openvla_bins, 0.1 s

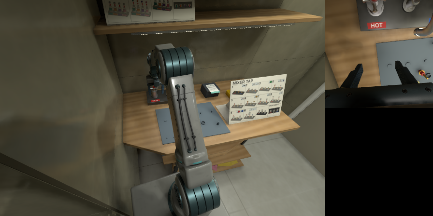R -40 -103 843, 0 70 72, 99 -12 12, 72. Base. Head -17 46. Camera 727, 0 -70 -72

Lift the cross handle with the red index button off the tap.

128 128 128 128 128 128 167 128 128 128 128 128
